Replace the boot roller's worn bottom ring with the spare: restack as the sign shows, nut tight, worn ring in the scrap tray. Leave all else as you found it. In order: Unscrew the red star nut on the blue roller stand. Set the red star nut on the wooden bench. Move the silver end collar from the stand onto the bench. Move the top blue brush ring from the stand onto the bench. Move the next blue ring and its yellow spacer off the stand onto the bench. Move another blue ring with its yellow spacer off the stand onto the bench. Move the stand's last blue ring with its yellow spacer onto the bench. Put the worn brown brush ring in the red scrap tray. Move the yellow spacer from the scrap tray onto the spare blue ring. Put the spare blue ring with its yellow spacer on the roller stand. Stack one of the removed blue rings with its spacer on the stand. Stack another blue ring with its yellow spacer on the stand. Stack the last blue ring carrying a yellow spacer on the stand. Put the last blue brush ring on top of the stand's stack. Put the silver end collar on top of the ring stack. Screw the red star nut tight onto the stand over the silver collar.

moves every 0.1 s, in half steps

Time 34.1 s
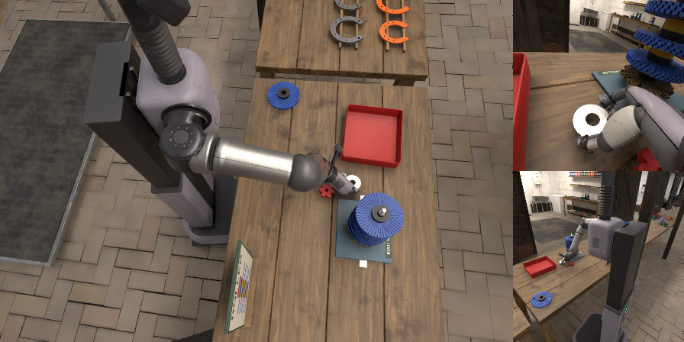C567 R562781350549582530552500415032t512508604i512567605m505537553r492536547e512683324

R498500502
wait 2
Rt500508499i501491499
Rt500499500i500499500
R500496500t500499500i500502500
R498492500t500498500i500503500
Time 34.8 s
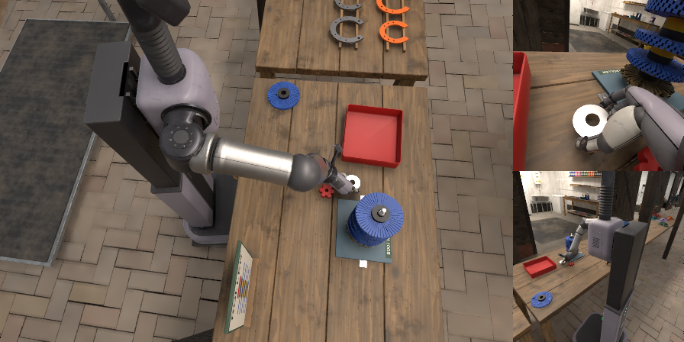C567 R562781350549582530552500415035t511506604i512569605m505537553r492536547e512683324

R489472495t500497500i500504500
R478446488t500493500i500508500m500499502r500499502
R463418474502504498500t501495500m500500505r500499504e492432447
R451398460502506496500t501498500i501504500m500499506r500499504
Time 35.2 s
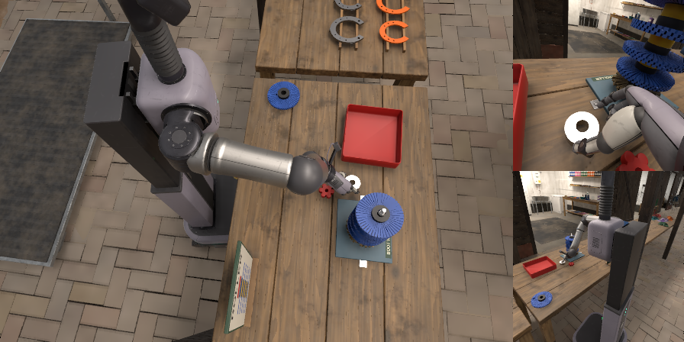C567 R558773347550582530551500414044t512501604i512577605m505537556r492535550e512677320

R437394445503512494500m500500505r500499505
R429396432505516491500m500500504r500499505
R428400424507518489500m500500503
R432400420507520487500
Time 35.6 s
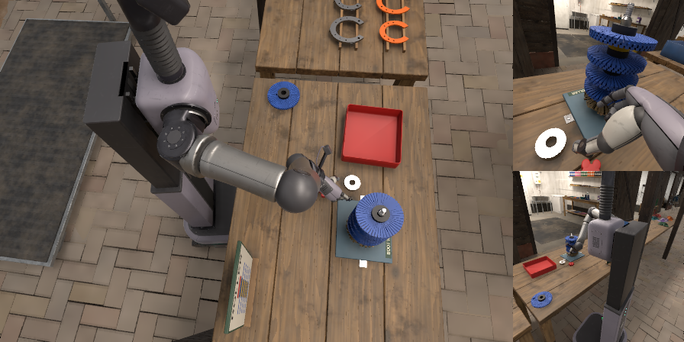C567 R548756336556578528544500410043t512501604i513577605m505536562r492533555e507663306

R446396416506522485500
R462394414504522485500
R486392413504522485500
R506394413505522487500
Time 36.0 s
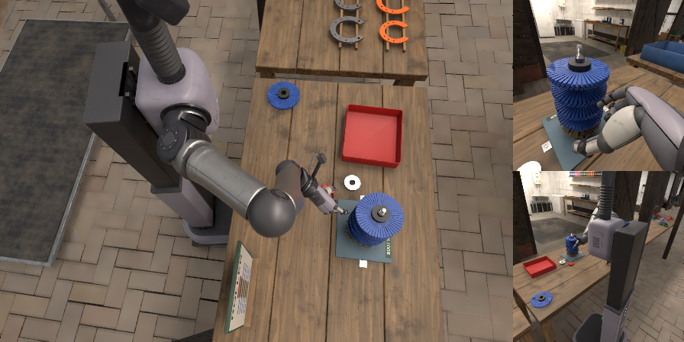C567 R543738321565573522533500406043t512501604i513577605m505536562r492533555e494652292

R522398415505520487500
R535408421503518488500
R551434439503516490500e451478476
R568464460501512492500
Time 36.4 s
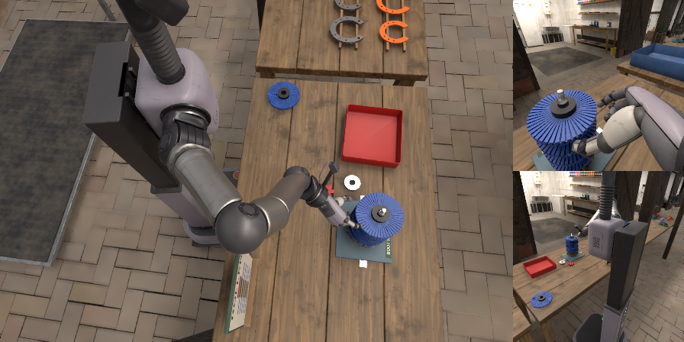C567 R550725309571568517523500403043t512501604i513577605m505536562r492533555e481644283

R581498484
R587522504
R576530513
R560528515
